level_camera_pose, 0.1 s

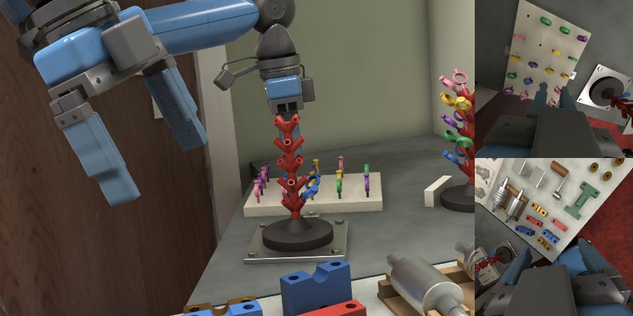R -84 137 582, 34 94 0, -51 18 -84, 94. L 57 264 1065, 5 100 -5, 1 -5 -100, 28. Base. Camera 350, -3 24 97, 99 11 0
R479534396534594500449518416094 L514566516505600495501495400028 B500500500

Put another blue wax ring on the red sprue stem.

R479534395 L511571521514599497486499401028
